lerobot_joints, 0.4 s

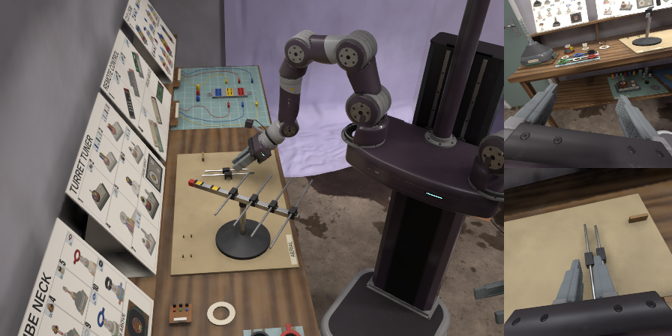R joints 86 22 68 90 141 48 1, 190 -564 67, 51 -55 -66, -74 -67 -1, 21. L joints 68 62 19 110 -112 -73 148, 313 294 114, 67 -71 -22, -73 -59 -35, 94. Torso joints 708. Base. Camera 1255 293 1075, -64 -48 -60, -60 80 1
{"right_j1.pos": 86.2, "right_j2.pos": 21.8, "right_j3.pos": 67.6, "right_j4.pos": 90.5, "right_j5.pos": 140.9, "right_j6.pos": 48.4, "right_j7.pos": 1.0, "right_grip.pos": 22, "left_j1.pos": 68.5, "left_j2.pos": 62.1, "left_j3.pos": 19.3, "left_j4.pos": 110.3, "left_j5.pos": -112.1, "left_j6.pos": -72.7, "left_j7.pos": 147.6, "left_grip.pos": 100, "t1.pos": 708.3, "forward.pos": 0.0, "left.pos": 0.0, "turn_left.pos": 0.0}

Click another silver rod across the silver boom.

{"right_j1.pos": 83.8, "right_j2.pos": 26.8, "right_j3.pos": 67.1, "right_j4.pos": 85.2, "right_j5.pos": 143.3, "right_j6.pos": 47.3, "right_j7.pos": 0.9, "right_grip.pos": 22, "left_j1.pos": 68.5, "left_j2.pos": 62.2, "left_j3.pos": 19.4, "left_j4.pos": 110.1, "left_j5.pos": -112.1, "left_j6.pos": -72.8, "left_j7.pos": 147.6, "left_grip.pos": 100, "t1.pos": 708.5, "forward.pos": 0.1, "left.pos": 0.0, "turn_left.pos": 0.0}
